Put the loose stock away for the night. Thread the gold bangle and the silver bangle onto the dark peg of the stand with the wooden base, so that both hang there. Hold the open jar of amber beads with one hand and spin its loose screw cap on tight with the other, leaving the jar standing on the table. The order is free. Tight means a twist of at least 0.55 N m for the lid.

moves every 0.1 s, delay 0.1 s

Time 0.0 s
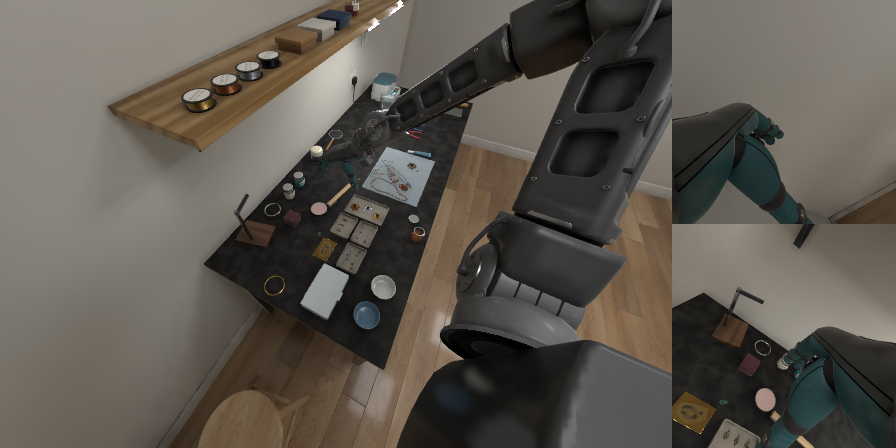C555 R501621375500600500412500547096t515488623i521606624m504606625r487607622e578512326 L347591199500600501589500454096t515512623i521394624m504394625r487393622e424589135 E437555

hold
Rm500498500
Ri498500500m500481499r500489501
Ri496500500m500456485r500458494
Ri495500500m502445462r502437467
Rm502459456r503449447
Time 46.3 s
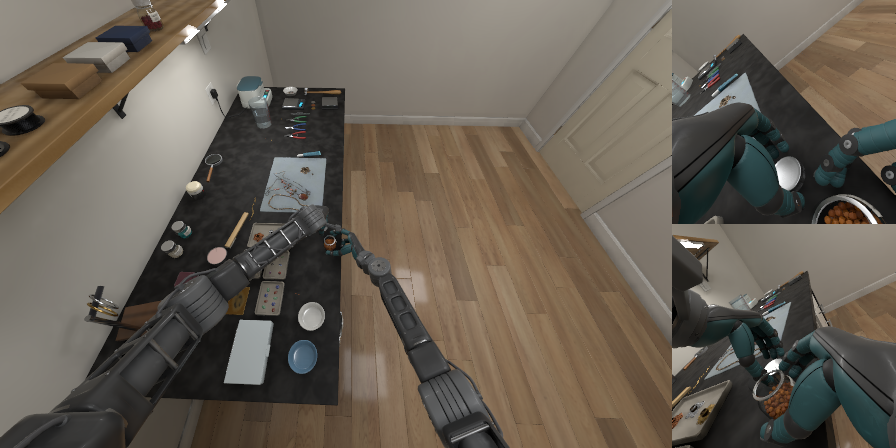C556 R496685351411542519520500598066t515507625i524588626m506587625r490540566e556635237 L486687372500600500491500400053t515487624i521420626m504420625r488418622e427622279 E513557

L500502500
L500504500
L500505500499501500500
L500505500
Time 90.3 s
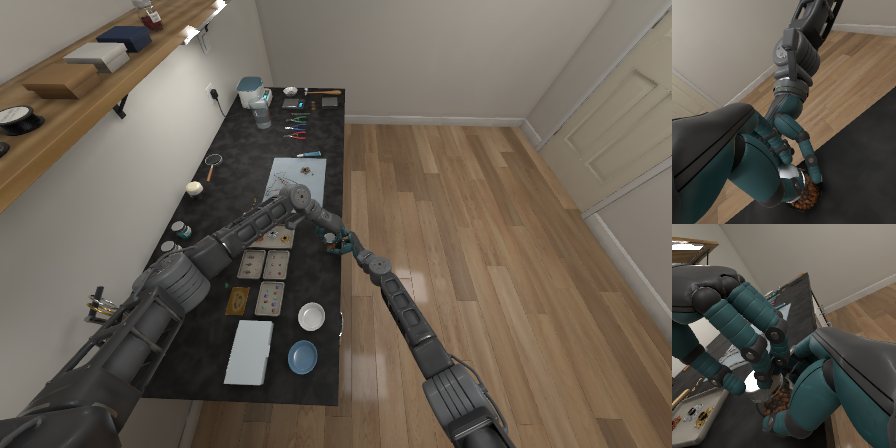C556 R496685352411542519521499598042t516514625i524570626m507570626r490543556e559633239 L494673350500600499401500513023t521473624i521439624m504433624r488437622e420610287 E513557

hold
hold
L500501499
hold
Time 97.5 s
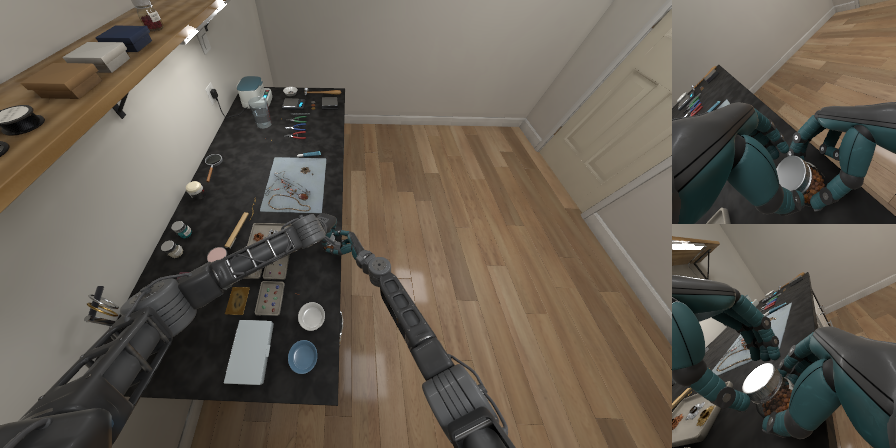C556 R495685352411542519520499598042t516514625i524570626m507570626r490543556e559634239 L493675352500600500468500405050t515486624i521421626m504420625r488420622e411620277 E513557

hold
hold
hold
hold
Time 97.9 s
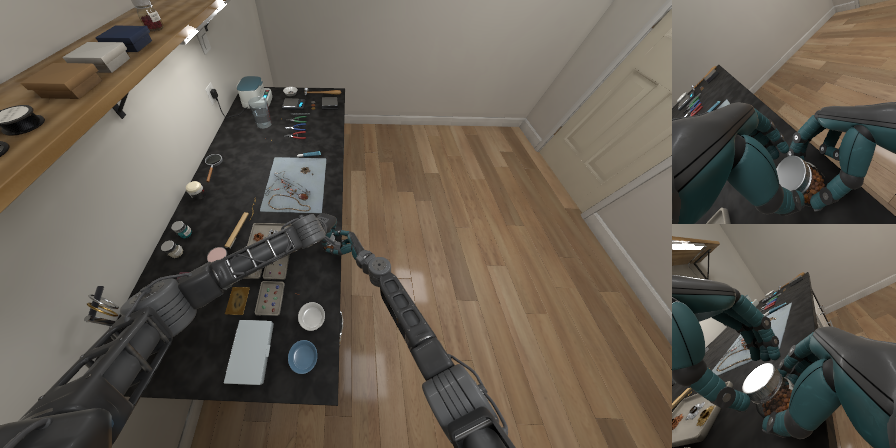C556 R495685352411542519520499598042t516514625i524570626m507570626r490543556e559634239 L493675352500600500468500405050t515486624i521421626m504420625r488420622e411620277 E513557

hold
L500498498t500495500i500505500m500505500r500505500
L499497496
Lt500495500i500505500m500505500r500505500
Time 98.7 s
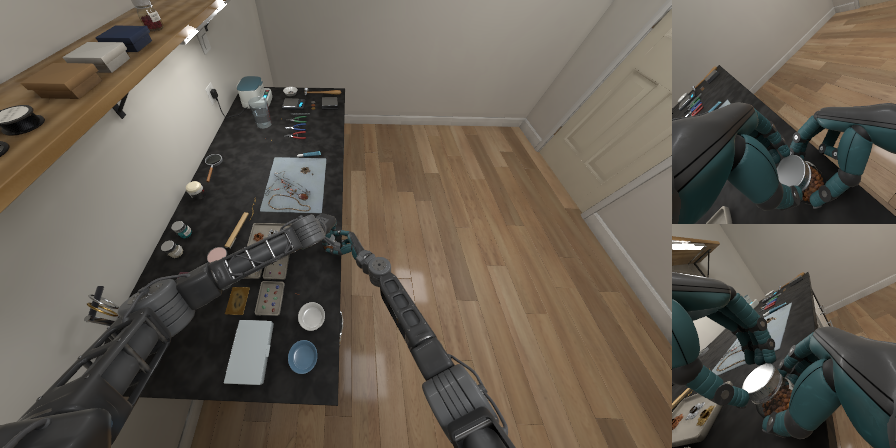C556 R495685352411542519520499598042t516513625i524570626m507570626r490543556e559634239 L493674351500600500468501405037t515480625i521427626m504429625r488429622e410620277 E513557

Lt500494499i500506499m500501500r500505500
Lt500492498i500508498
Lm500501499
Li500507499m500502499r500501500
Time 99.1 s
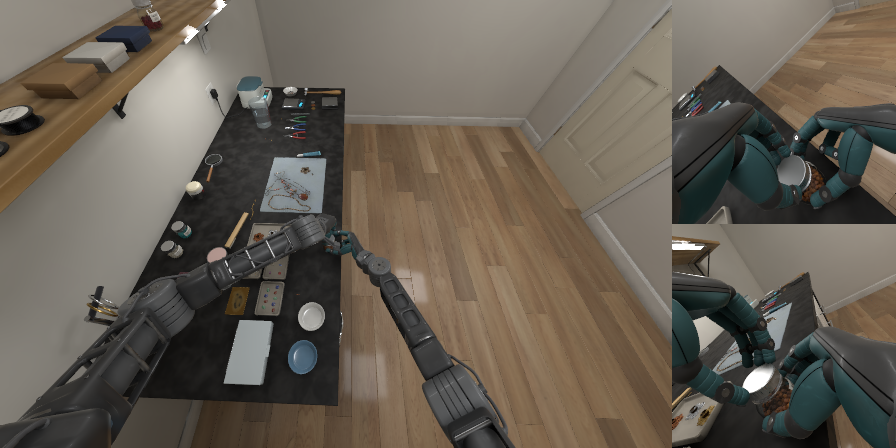C556 R495685352411542519520499598042t516513625i524570626m507570626r490543556e559634239 L493674351500600500468501405034t515478624i521429625m504430626r488435622e410620277 E513557

Li500506499
hold
hold
hold
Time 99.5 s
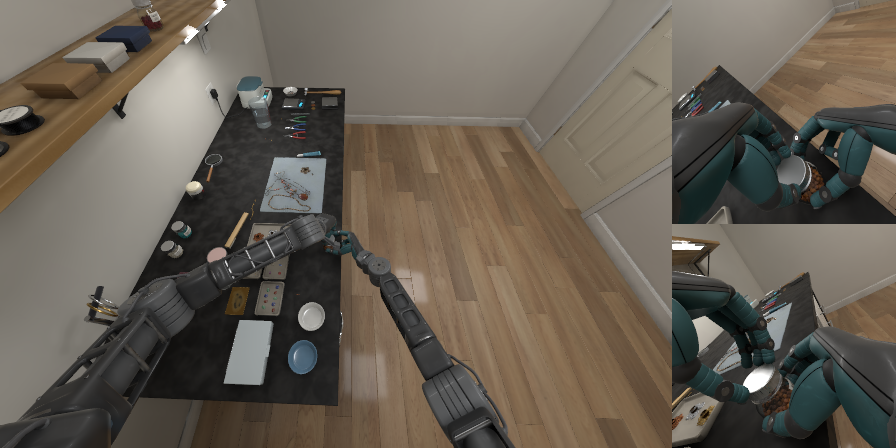C556 R495685352411542519520499598042t516513625i524570626m507570626r490543556e559634239 L493674351500600500468501405033t515478624i521429625m504430625r488435622e410620277 E513557

hold
hold
hold
hold
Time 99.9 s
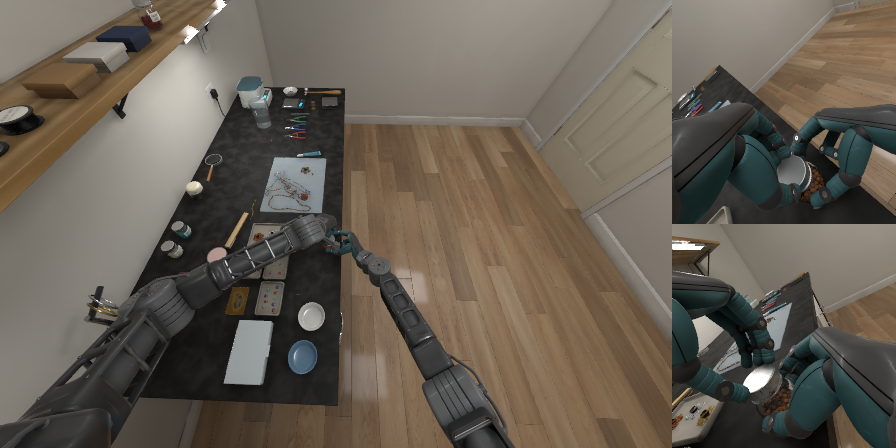C556 R495685352411542519520499598042t516513625i524570626m507570626r490543556e559634239 L493674351500600500468501405032t515477624i521429625m504430625r488435622e410620277 E513557

hold
L499503499499502500500
L499504499499505500500
L498505499500507500500
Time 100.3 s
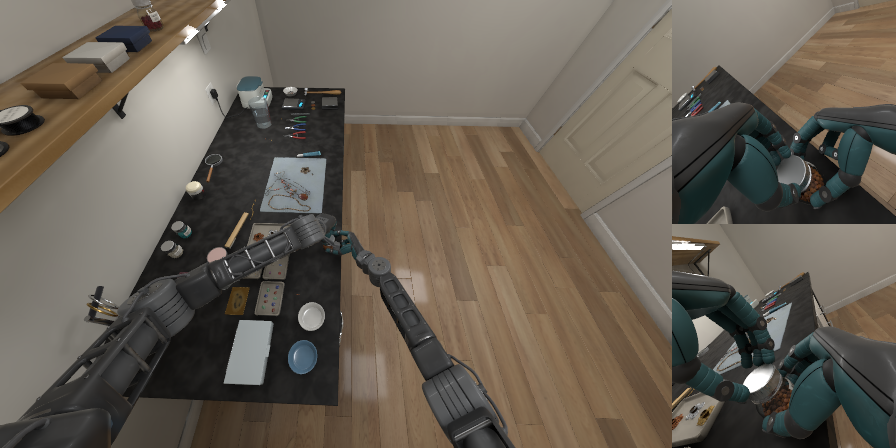C556 R495685352411542519520499598042t516513625i524570626m507570626r490543556e559634239 L493674351501600500467500406032t515477624i521429625m504431625r488435622e410619277 E513557

L498506498500507500500
L498508497500507501500
L498509497500507501500
L497510497499507501500
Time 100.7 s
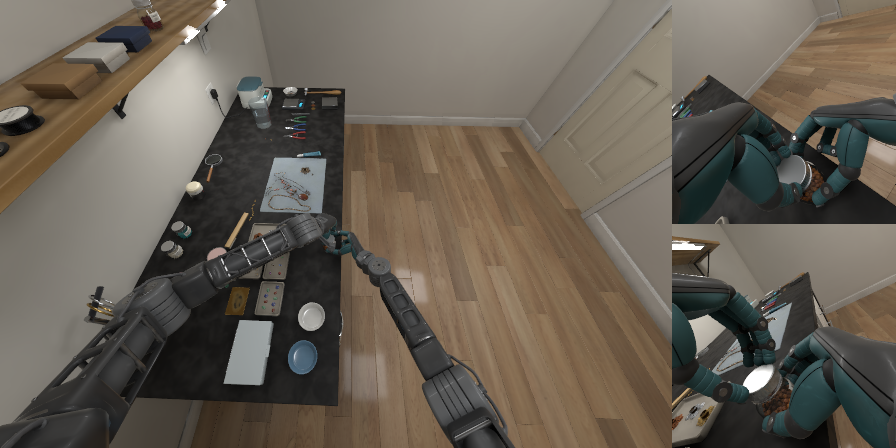C556 R495685352411542519520499598042t516513625i524570626m507570626r490543556e559634239 L492674351501600501457501410032t517477624i521429625m504431625r488435622e408619277 E513557

L497511497499507501500
L497512496499507501500t496495500
L497512496499507501500
Lt499493500i500510499m500502500
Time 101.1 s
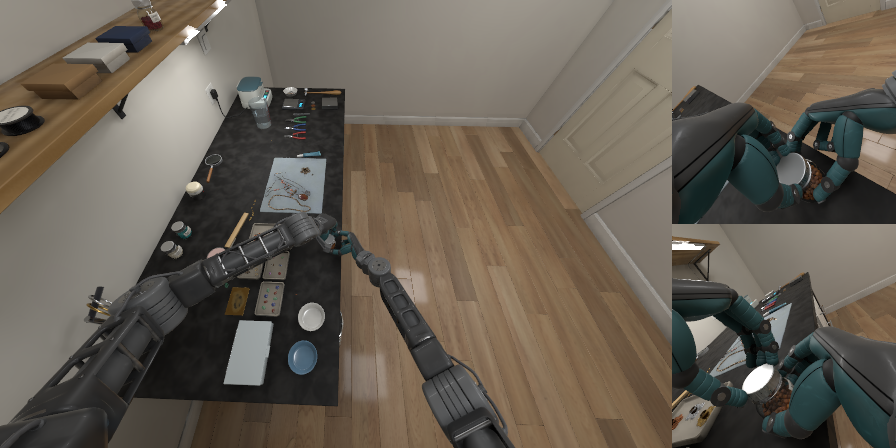C556 R495685352411542519520499598042t516513625i524570626m507569626r490543556e559634239 L492676351500600500449500414035t515478624i521426626m504430625r488435622e407618277 E513557

L498505497500502500500t501492499i499511498m501503499
hold
Lt501490498i499512498m500504499
Lt500489498i500513498m500504499
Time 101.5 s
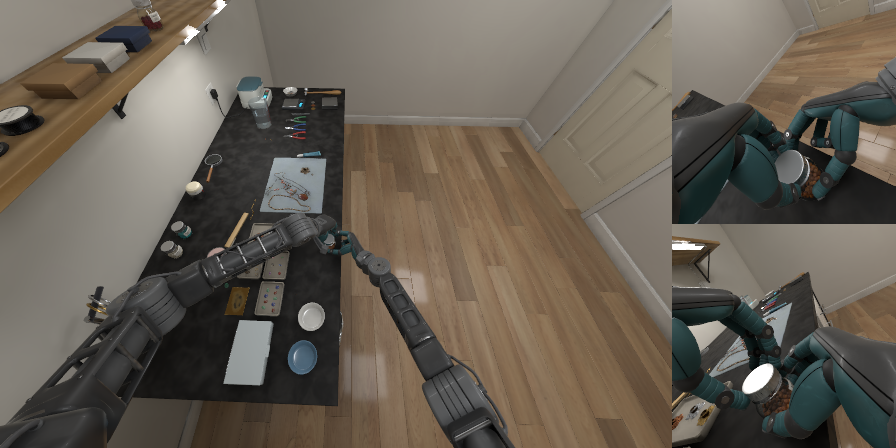C556 R495685352411542519520499598042t516513625i524570626m507569626r490543556e559634239 L492676351501600501447501415034t515477624i521427626m504430625r488435622e406618277 E513557

Lt500488497
Lt500487497i499514497
Lt501486497i499515497m501505499
Lt501485497i499516497
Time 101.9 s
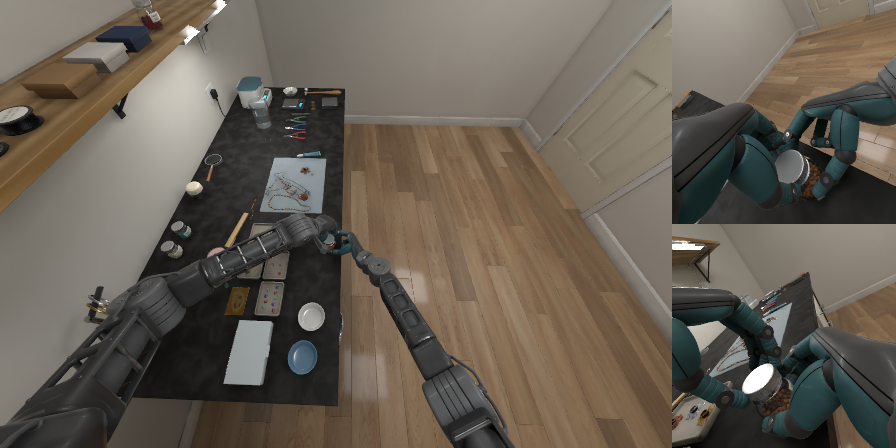C556 R495685352411542519520499598042t516513625i524570626m507569626r490543556e559634239 L492676351501600501447501415033t515477624i521426626m504430625r488435622e406618277 E513557

Lt501484496
L499504497t500491498i500509498m500503499
L500503497t500499500i500501500m500501500
L500502497t500502500i500498500m500498500r500498500
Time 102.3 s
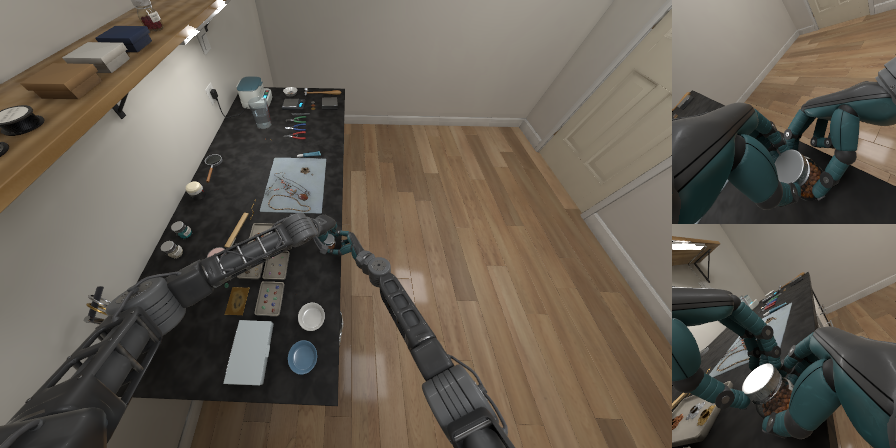C556 R495685352411542519520499598042t516513625i524570626m507569626r490543556e559634239 L491676351501600501447501415034t515477624i521426626m504430625r488435622e406618277 E513557

L500501498t500504500i500496500m500496500r500495500
L501499498t500504500
L502496500m500498500
L503494501m500499500
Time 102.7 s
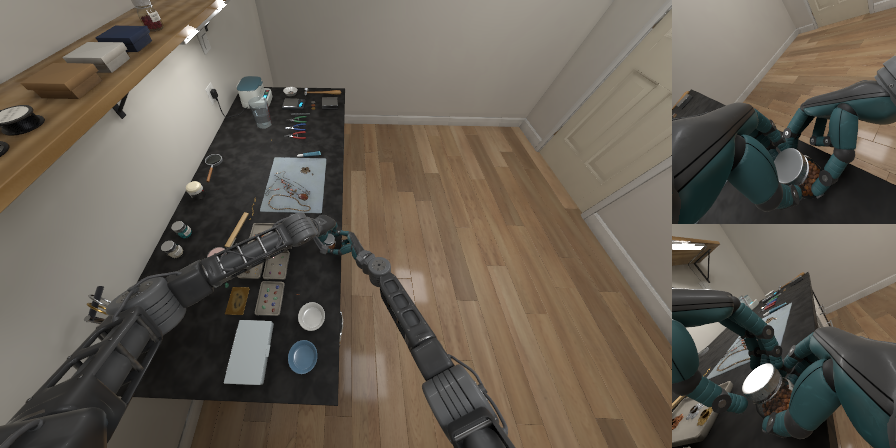C556 R495685352411542519520499598042t516513625i524570626m507569626r490543556e559634239 L492676351500600500447500415042t515481624i521422626m504426625r488431622e407618277 E513557

L503493502i500501500
L502495501m500499500r500493500
L501497500i500502500m500499500
Lt500501500
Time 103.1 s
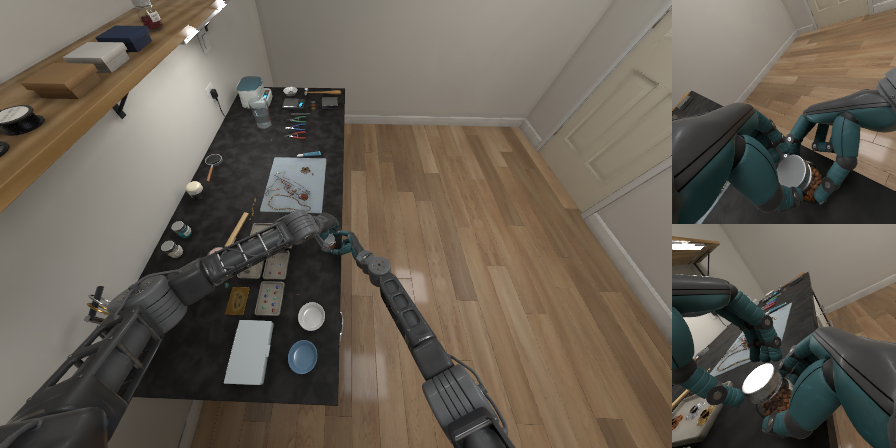C556 R495685352411542519520499598042t516513625i524570626m507569626r490543556e559634239 L493674351500600500447500415043t515481624i521422626m504425625r488427622e407617278 E513557

hold
hold
hold
hold
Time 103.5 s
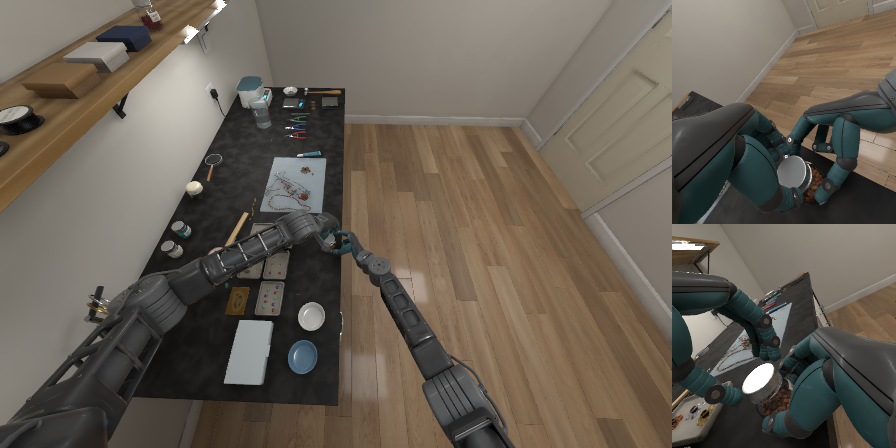C556 R495685352411542519520499598042t516513625i524570626m507569626r490543556e559634239 L493674351500600500447500415043t515482624i521424626m504425625r488423622e407617278 E513557

hold
hold
hold
hold
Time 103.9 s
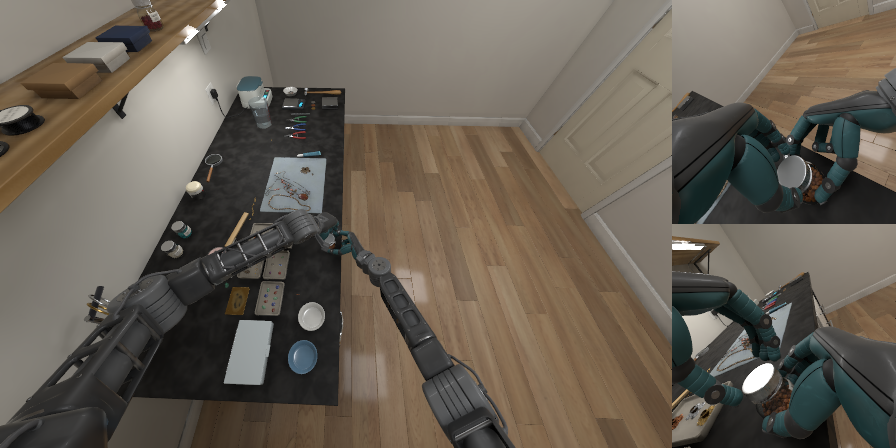C556 R495685352411542519520499598042t516513625i524570626m507569626r490543556e559634239 L493674351500600500447500415043t515482624i521424626m504425625r488423622e407617278 E513557

hold
hold
hold
hold
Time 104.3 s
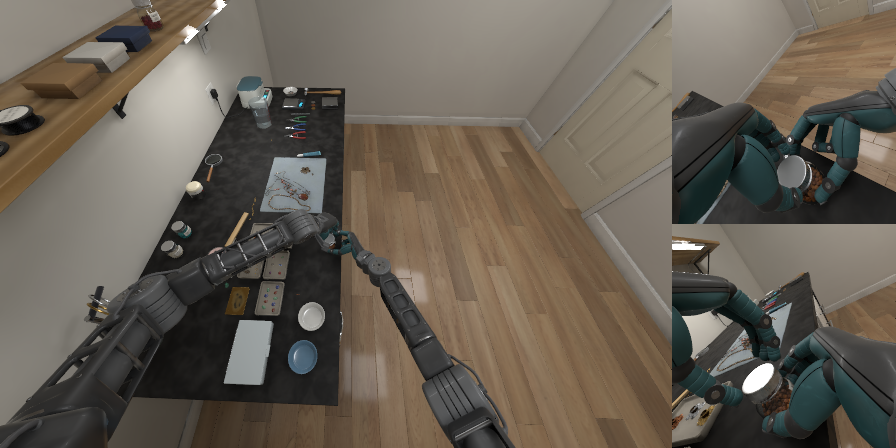C556 R495685352411542519520499598042t516513625i524570626m507569626r490543556e559634239 L493674351500600500447500415043t515482624i521424626m504425625r488423622e407617278 E513557

Lt500493500i500508499m500507500r500508500
L499501500t500496500i500503499m500501500r500507500
Lt501484497i499509498m500504499r500506500e498496502
Lt500501500i499500500m500505500r500506500
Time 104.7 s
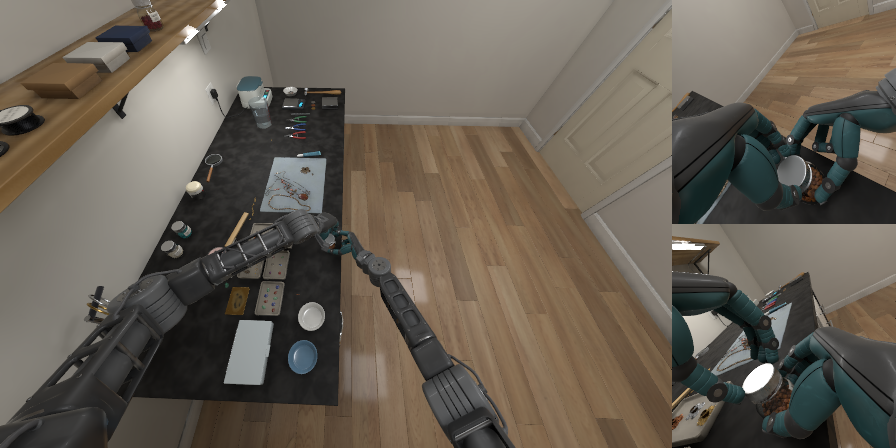C556 R495685352411542519520499598042t516513625i524570626m507569626r490543556e559634239 L492674351500600500447500415036t515479624i521428625m504428625r488430622e407616278 E513557

Li500499500m500504500
Lm500504501
Lt500498500i501500500m501500500
Lt501492499i500504500m500501500
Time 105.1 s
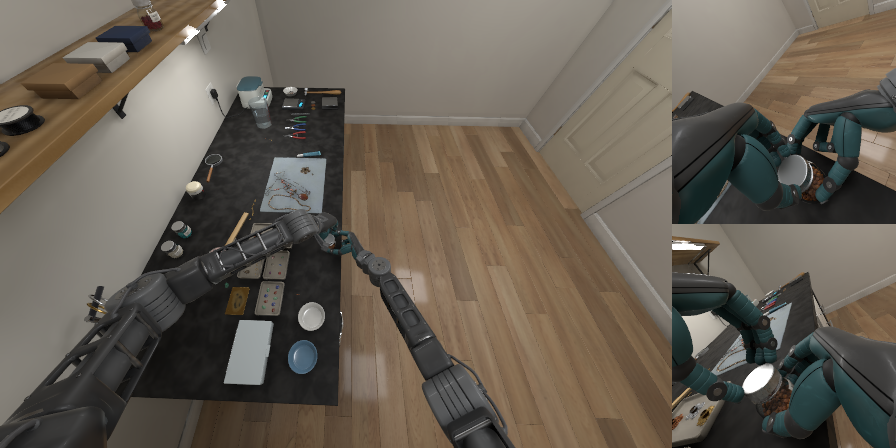C556 R495685352411542519520499598042t516513625i524570626m507569626r490543556e559634239 L492674352500600500447500415035t515479624i521427625m504432625r488435622e407616278 E513557

hold
Lm500502500
Lt500493499i500504499m500503499r500501500
L500501499
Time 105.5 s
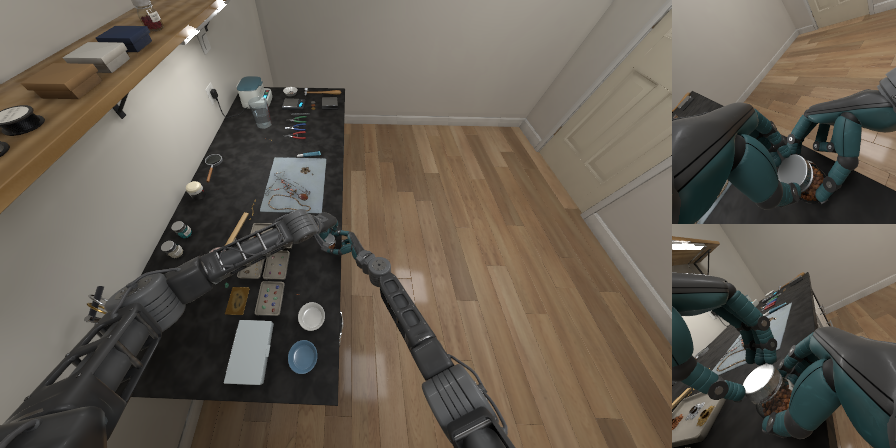C556 R495685352411542519520499598042t516513625i524570626m507569626r490543556e559634239 L492674352500600500447500415031t515477624i521429625m504432625r488435622e407616278 E513557

Lt500493499
Li500503500
Lt501493499i500503500
Lt501494499i500503500
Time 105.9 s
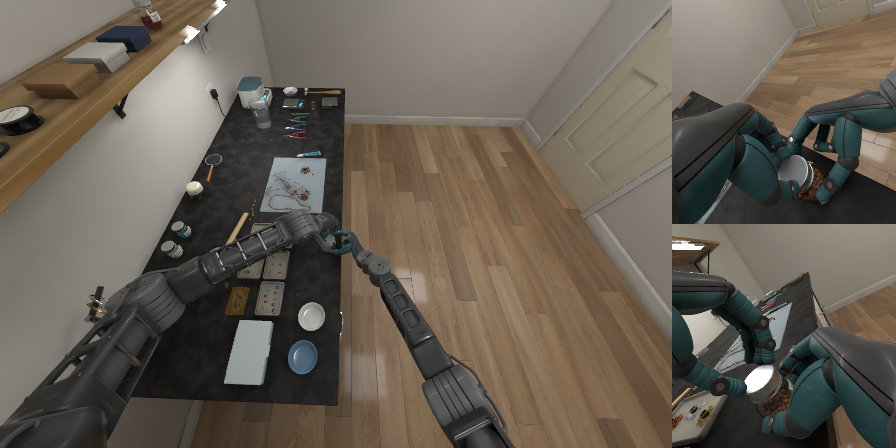C556 R495685352411542519520499598042t516513625i524570626m507569626r490543556e559634239 L492673352500600500447500415025t515472623i521432625m504433625r488436622e407616278 E513557

Lt501494498m500503499
Lt501493498i500503499
Lt501491498i499504499m500504499
Lt501490498
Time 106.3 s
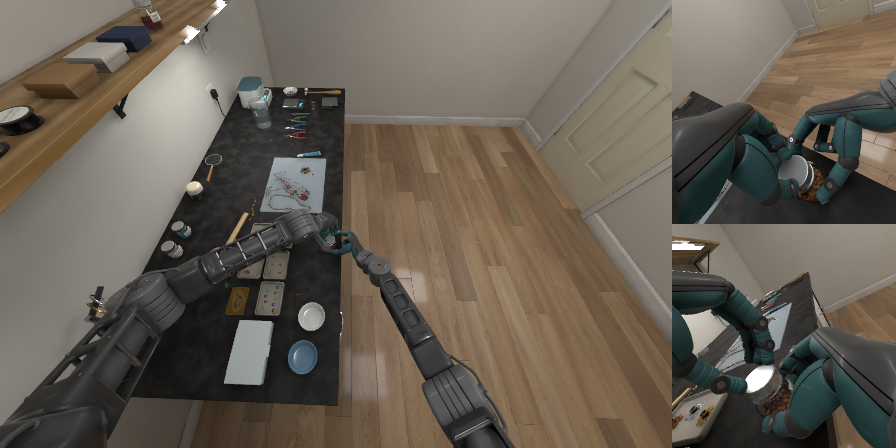C556 R495685352411542519520499598042t516513625i524570626m507569626r490543556e559634239 L492673352500600500447501415024t515472623i521433625m504433625r488436622e407616278 E513557

Lt501489497i500505499
hold
L500503499499501500500t501487496i500506498m501505498
L500504498499503500500
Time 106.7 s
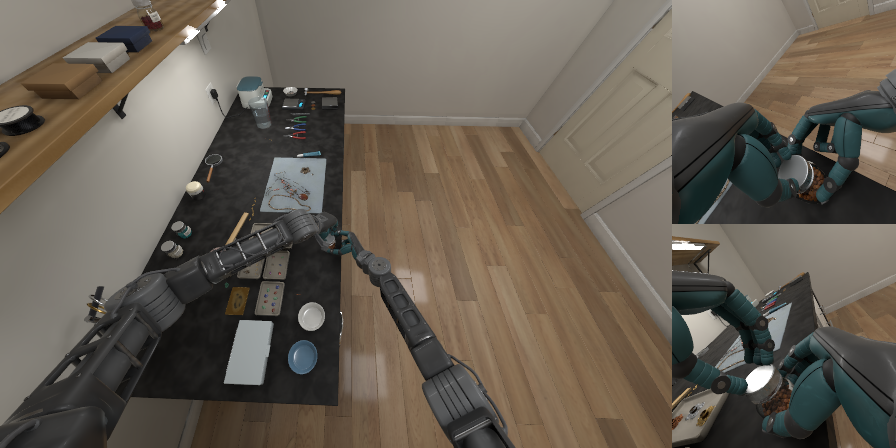C556 R496685352411542519520499598042t516513625i524570626m507569626r490543556e559634239 L492673352500600500447500415024t515471623i521432625m504433625r488436622e407616278 E513557

L500505498500505500500t501485495i499508498
L499507498500507500500t501484495m501506498
L499508497500508501500t501483495i500509498
L499509497500507501500t501482494i500510498
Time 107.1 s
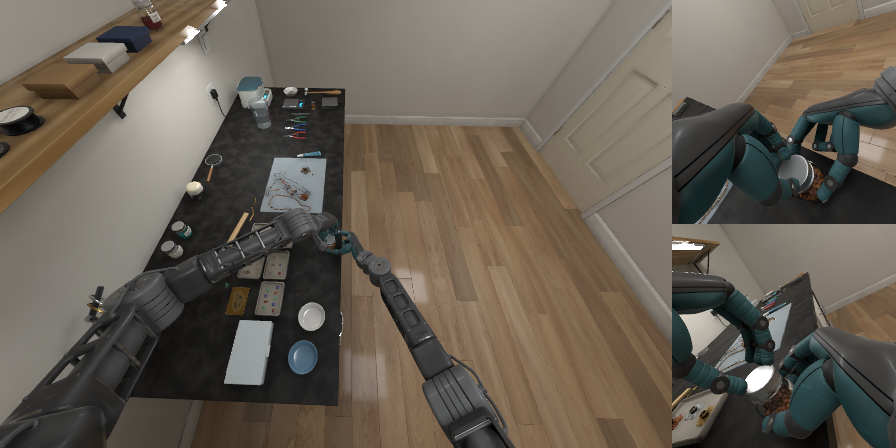C556 R496685352411542519521499598042t516513625i524570626m507569626r490543556e559634239 L492673352501600500440501420024t517471623i521432624m504433625r488436622e406615279 E513557

L499511496499507501500t500481494m500507498
L499512496499508500500t500479493i500511497
L498513495499508500500
L498515494499507501500t500477492i500513496m501507497
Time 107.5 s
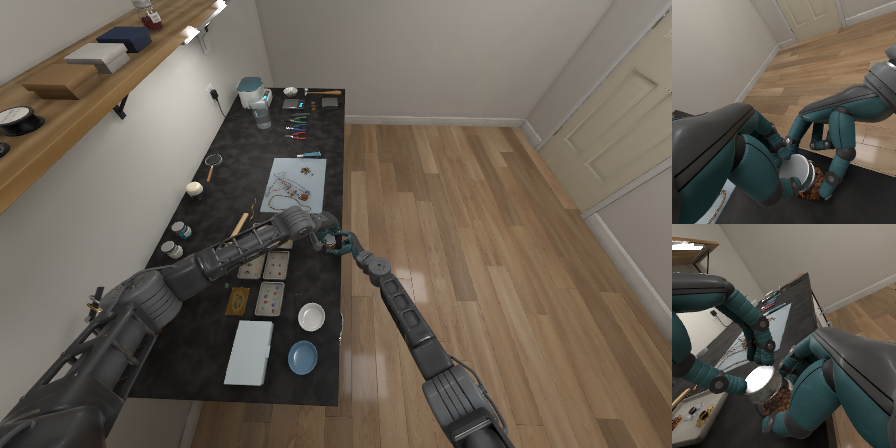C556 R496686352411542519521499598042t516513625i524570626m507569626r490543556e559634239 L492673352501600501433502426023t519471623i520432625m503434625r488436622e405614279 E513557

L498516494499507501500
L498517494499508501500t499476491i500514496
L498519493498508502500t498475491i500515496m501507497
L498520493498508502500t498474490i500516496m501508497
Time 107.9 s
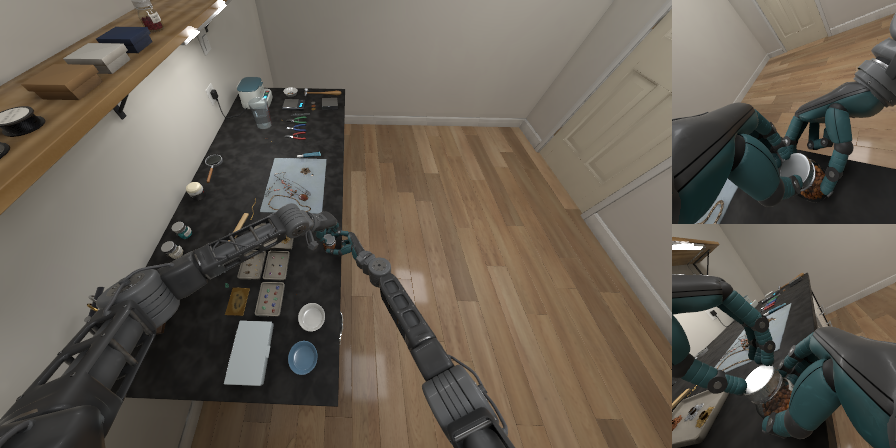C556 R496686352411542519521499598042t516513625i524569626m507569626r490543556e559634239 L492673352502600501426502433023t521471623i520431625m503435625r488436622e405613280 E513557

L498521492499508501500
Lt497472489i501517495
Lt497471488i501518495m501508497
hold
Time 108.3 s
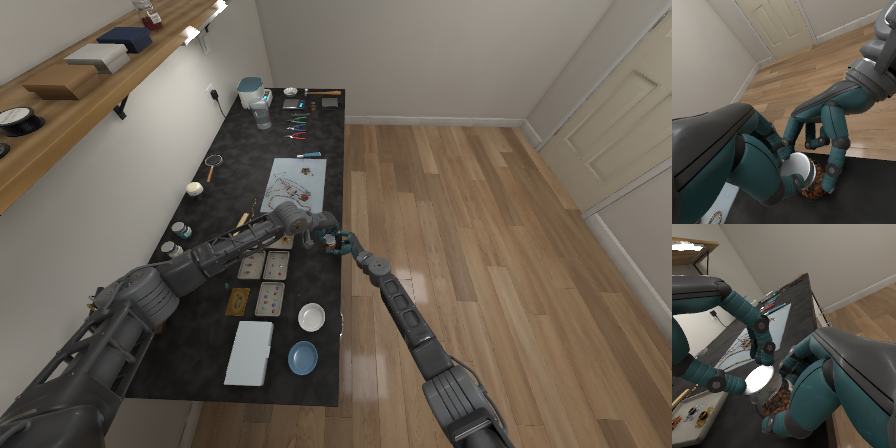C556 R496686352411542520521499598042t516513625i524569626m507569626r490543556e559634239 L492673353502600501422503438022t523470623i519431625m503435625r488436622e405613280 E513557

Lt497470487i501519494m501509496
hold
hold
hold
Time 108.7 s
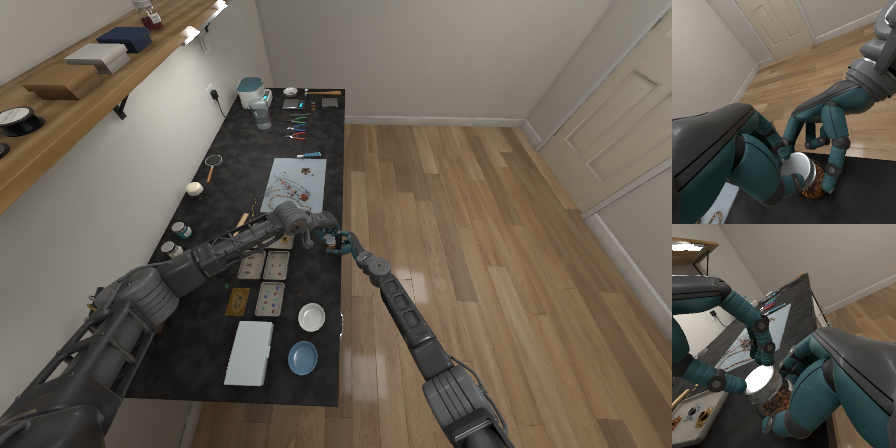C556 R496686352411542520521499598042t516513625i524569626m507569626r490543556e559634239 L491673353502600501422503438022t523470623i520431625m504435625r488436622e405613280 E513557

hold
hold
hold
hold
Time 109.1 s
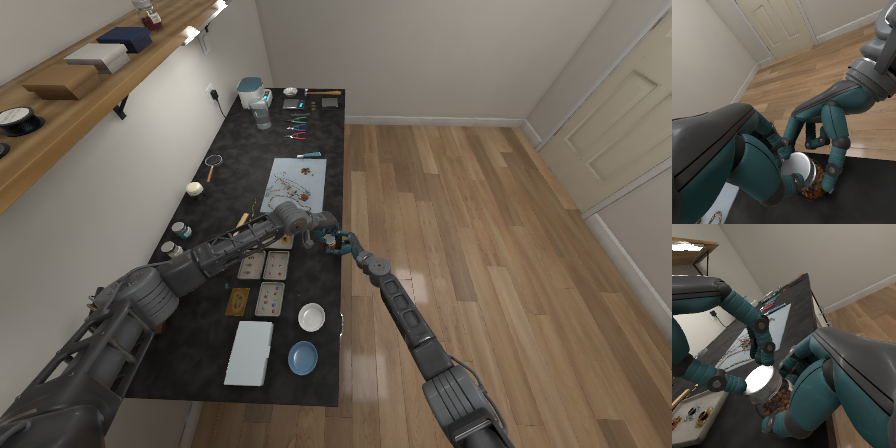C556 R496686352411542520521499598042t516513625i524569626m507569626r490543556e559634239 L491673353502600501422503438022t523470623i520431625m504435625r488436622e405612280 E513557

hold
hold
hold
hold
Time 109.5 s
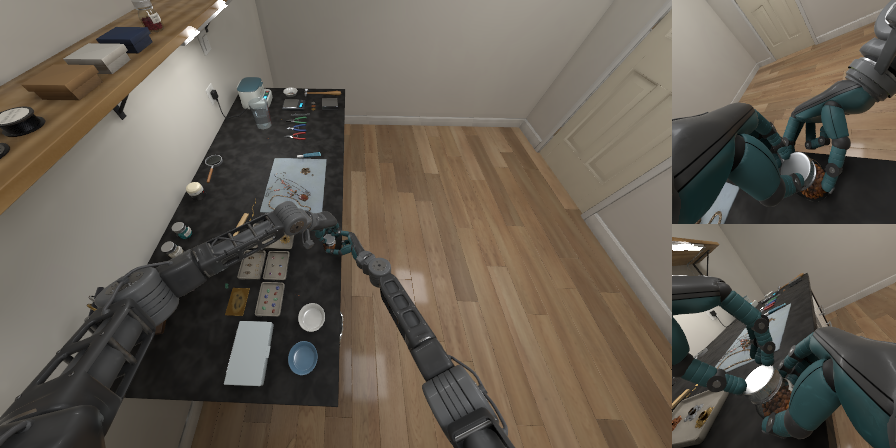C556 R496686352411542520521499598041t516513625i524569626m507569626r490543556e559634239 L491673353502600501422503438022t523470623i520431625m504435625r488436622e405612280 E513557

hold
hold
hold
hold
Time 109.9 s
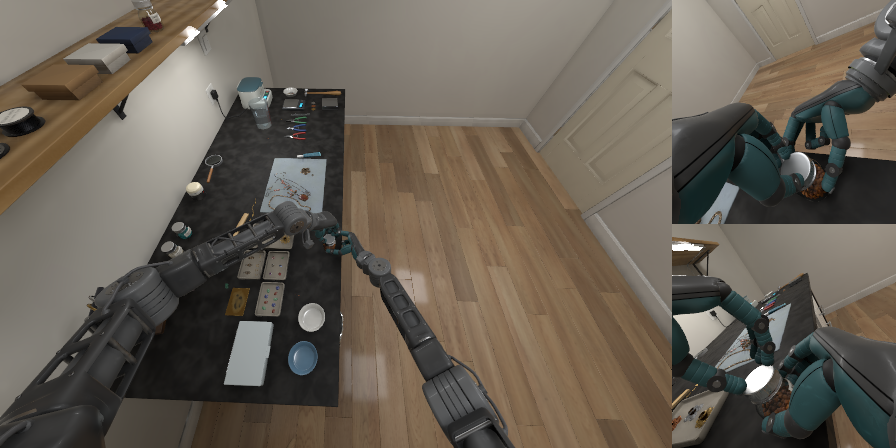C556 R496686352411542520521499598041t516513625i524569626m507569626r490543556e559634239 L491673353502600501422503438022t523470623i520431625m504435625r488436622e405612280 E513557

hold
hold
hold
hold
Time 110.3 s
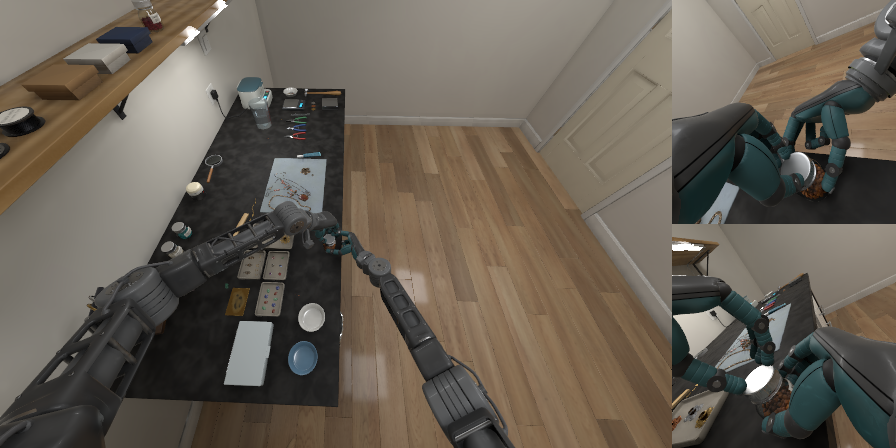C556 R496686352411542520521499598041t516513625i524569626m507569626r490543556e559634239 L491673353502600501422503438022t523470623i520431625m504435625r488436622e405612280 E513557

hold
hold
hold
hold
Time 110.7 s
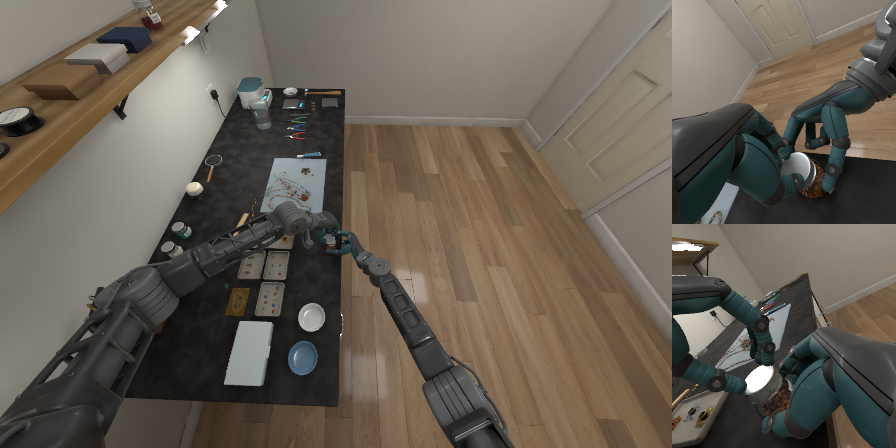C556 R496686352411542520521499598041t516513625i524569626m507569626r490543556e559634239 L491673353502600501422503438022t523470623i520431625m504435625r488436622e405612280 E513557

hold
hold
hold
hold
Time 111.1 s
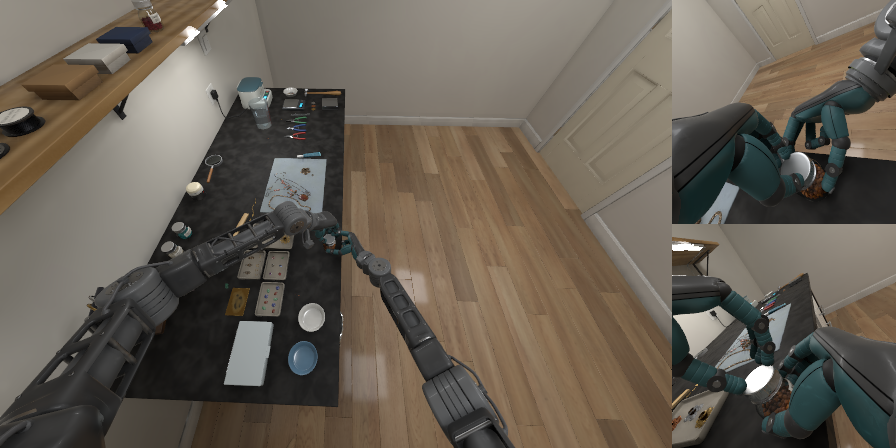C556 R496686352411542520521499598041t516513625i524569626m507569626r490543556e559634239 L491673353502600501422503438022t523470623i520431625m504435625r488436622e405612280 E513557

hold
hold
hold
hold
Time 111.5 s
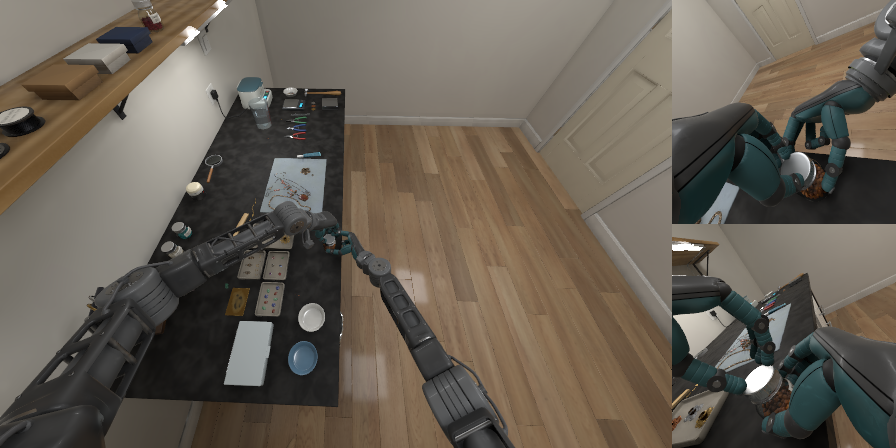C556 R496686352411542520521499598041t516513625i524569626m507569626r490543556e559634239 L491673353502600501422503438022t523470623i520431625m504435625r488436622e405612280 E513557

hold
hold
hold
hold
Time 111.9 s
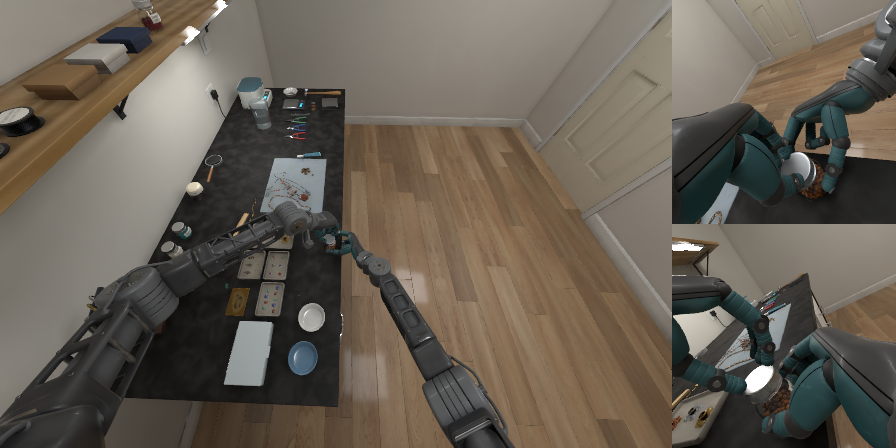C556 R496686352411542520521499598041t516513625i524569626m507569626r490543556e559634239 L491673353502600501422503438022t523470623i520431625m504435625r488436622e405612280 E513557

hold
hold
hold
hold
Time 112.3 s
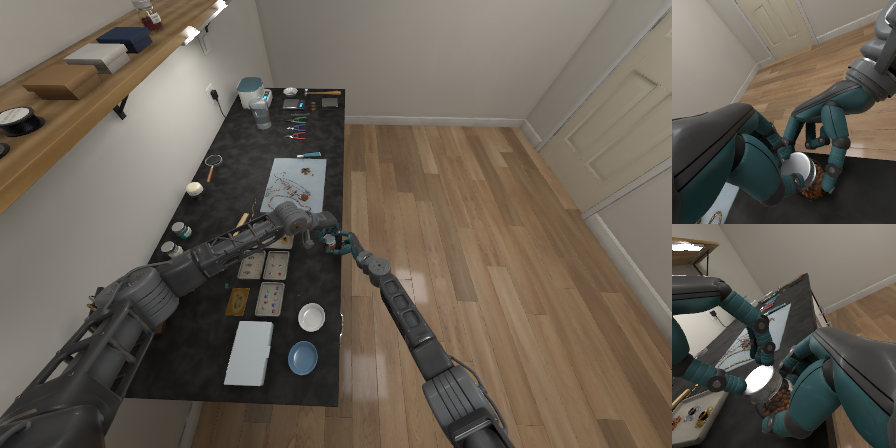C556 R496686352411542520521499598041t516513625i524569626m507569626r490543556e559634239 L491673353502600501422503438022t523470623i520431625m504435625r488436622e405612280 E513557

hold
hold
hold
hold
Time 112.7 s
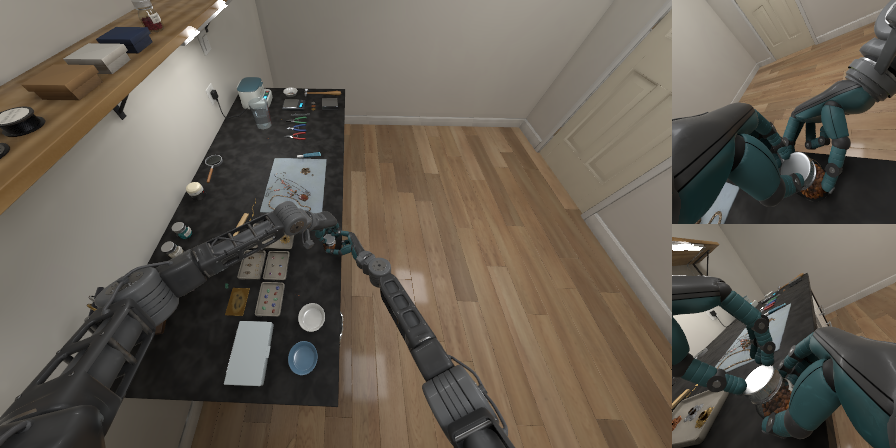C556 R496686352411542520521499598041t516513625i524569626m507569626r490543556e559634239 L491673353502600501422503438022t523470623i520431625m504435625r488436622e405612280 E513557

hold
hold
L499522491498505502500
L499522491498508502500
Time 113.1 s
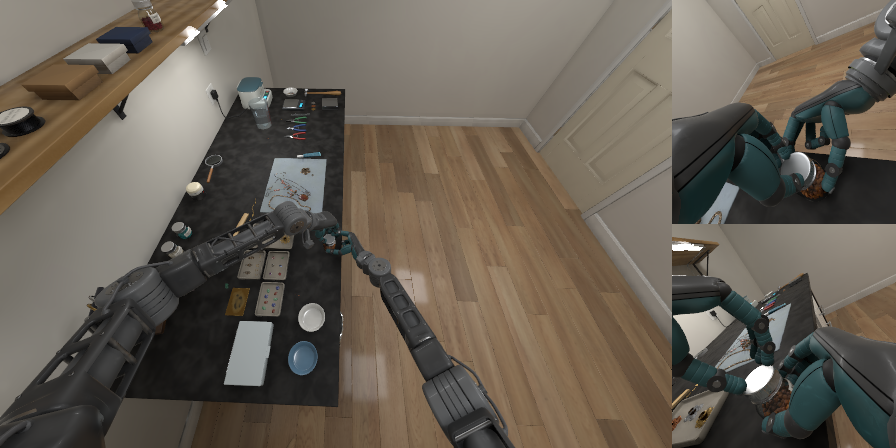C556 R496686352411542520521499598041t516513625i524569626m507569626r490543556e559634239 L491673353502600501421503438022t523470623i520431625m504435625r488436622e405612280 E513557

L499523491499510502500
L499523490499510502500
L499524489498510502500
L499524489498511502500
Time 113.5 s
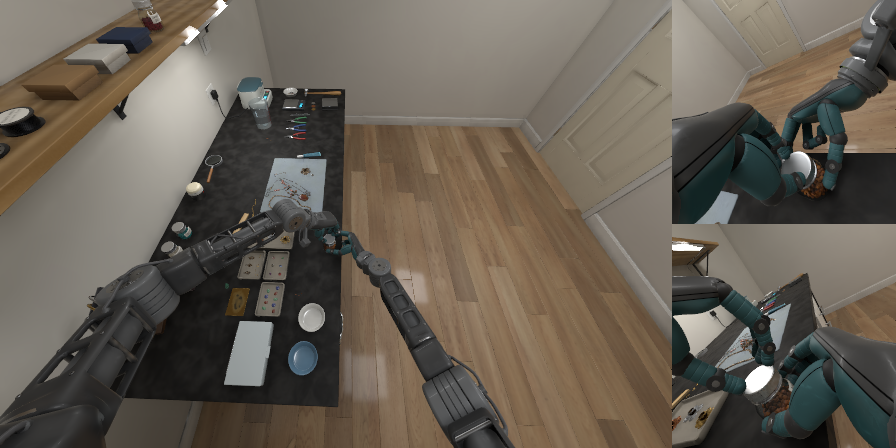C556 R496686352411542520521499598041t516512625i524569626m507568625r490543556e559634238 L491673353502600502415503447022t526470623i519431624m504436624r488436622e405612281 E513557

L499524489498511503500
L499525488498510503500
L499525488498507502500
hold
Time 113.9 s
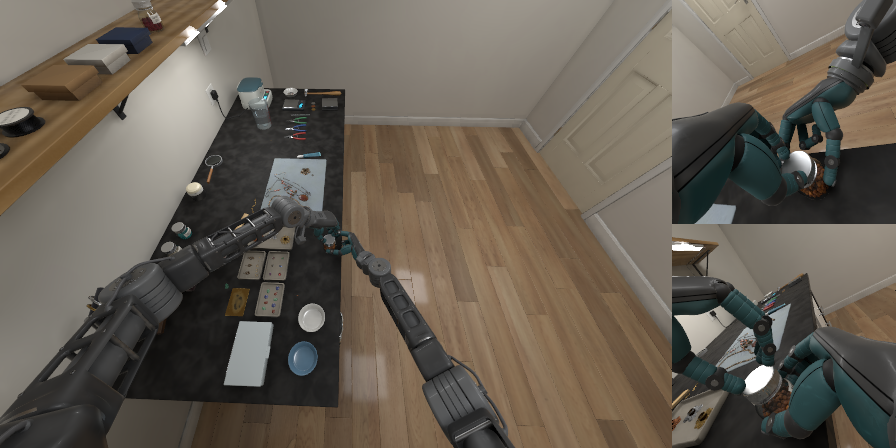C556 R496686352411542520521499598041t516512625i524568626m507568625r490543556e559634238 L491673353502600501410503457021t528469622i519430624m504437624r488436622e407611281 E513557

hold
hold
hold
L499525487499503503500
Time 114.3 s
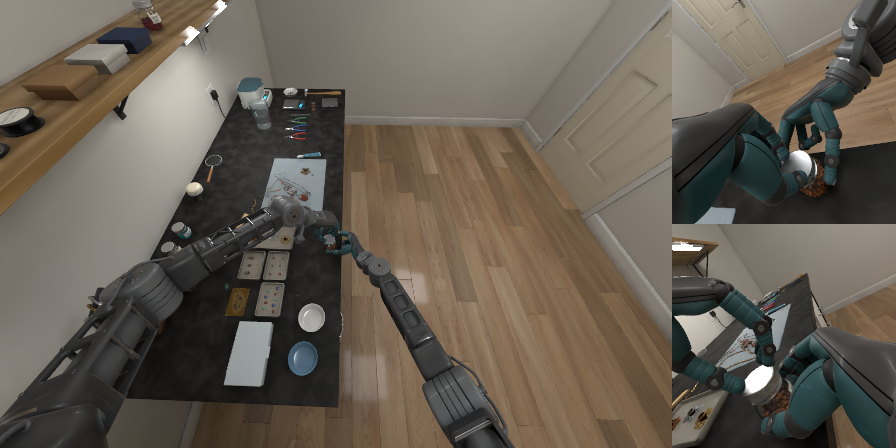C556 R496686352411542520521499598041t516512625i524568626m507568625r490543556e559634238 L491673353503600501409503458021t528469622i519430624m504437624r488436622e407611281 E513557

L499525487498507503500
L499526488498510503500
L499526487498512503500
L499526487498511503500
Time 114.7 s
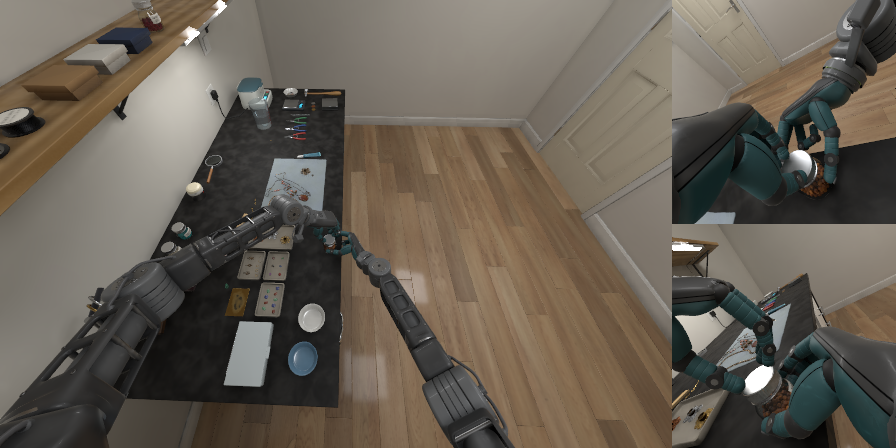C556 R496686352411542520521499598041t516512625i524568626m507568625r490543556e559634238 L491673354503600502407503464020t528469622i518430624m504438624r488436622e408611282 E513557

L499526486498508503500
hold
L498526486
hold
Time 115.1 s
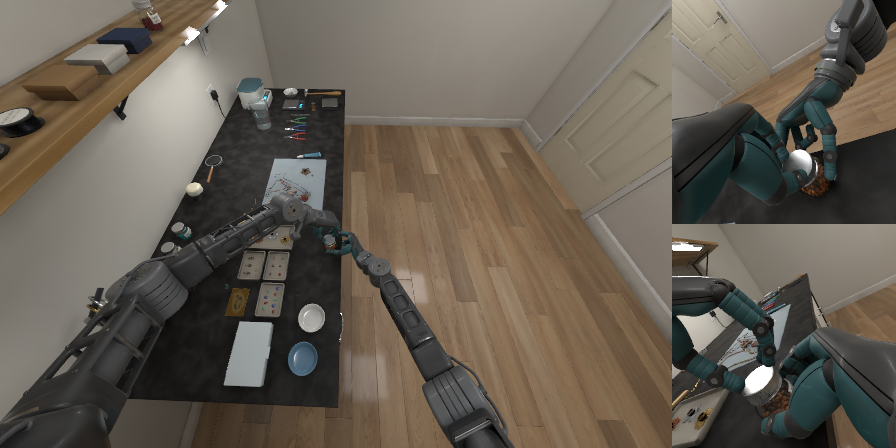C556 R496686352411542520521499598041t516512625i524568626m507568625r490543556e559634238 L491673354503600502405503470019t529469622i518430624m504438624r488436622e409611282 E513557

hold
hold
L498526486498504503500
L498527486498507503500
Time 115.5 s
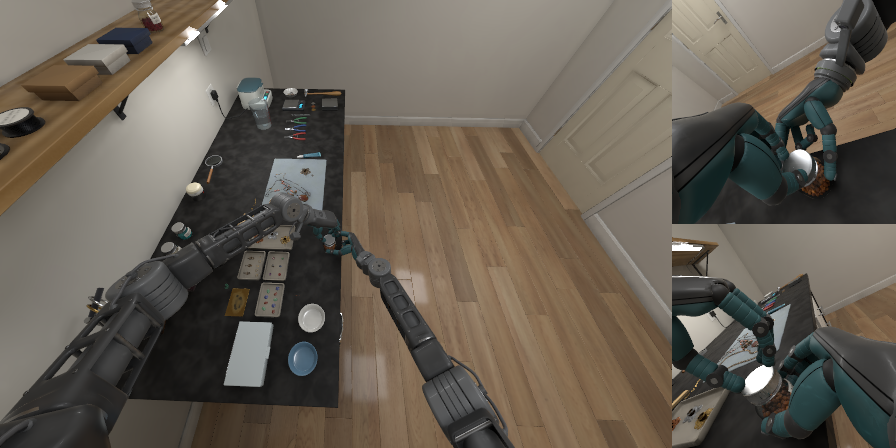C556 R496686352411542520521499598041t517512625i524568626m507568625r490543556e559634238 L491673354503600502404503471019t529469622i518430624m504438624r488436622e409611282 E513557

L498527487498509503500
L498527486498508504500
hold
hold
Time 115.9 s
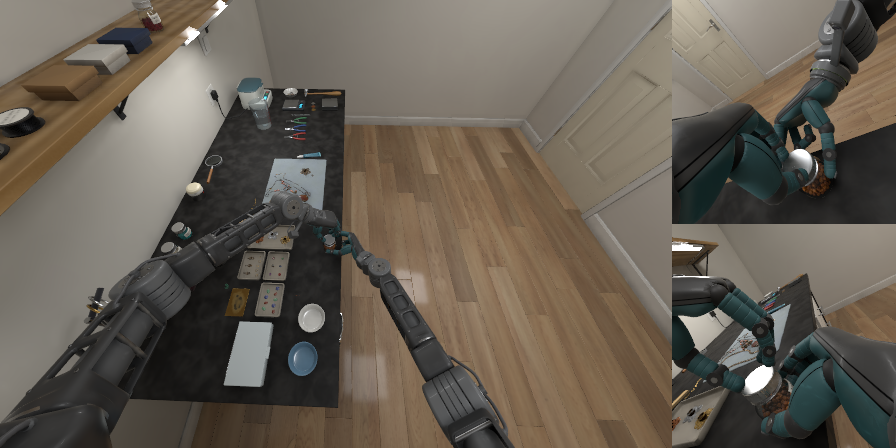C556 R496686352411542520521499598041t517511625i524568626m507568625r490543556e559634238 L491673354503600502403503477019t530468622i518430624m504439623r488436622e410611283 E513557

hold
hold
L498527486498507503500
L498527487498510503500
